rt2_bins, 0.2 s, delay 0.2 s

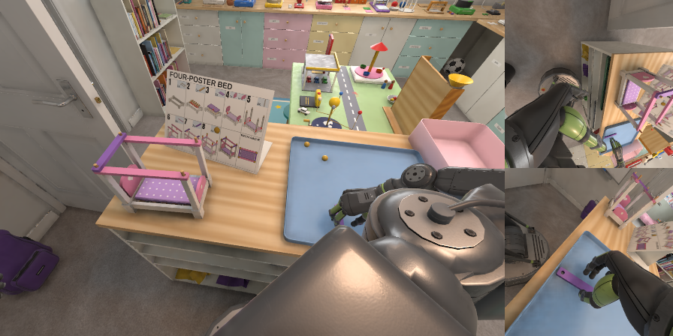R 134 -432 47, -1 0 -100, 70 71 -1, 30, tips 15 24 124, 24 69 125, 6 69 125, -10 41 66, -21 39 59. L 429 266 247, -7 -98 -18, -15 -17 97, 96, tips 15 12 123, 21 -106 124, 4 -106 125, -13 -107 122, -28 -104 102. Base. Head -37 49. Camera 81 -47 613, 52 -39 -76, -61 -80 0

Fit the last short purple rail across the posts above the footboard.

0 129 129 128 128 128 128 175 128 128 128 128 128 128 128 128 128 128 128 128 128 128 128 128 128 128 128 128 128 0 128 128 128 128 128 128 128 128 128 128 128 128 128 128 128 128 128 128 128 128
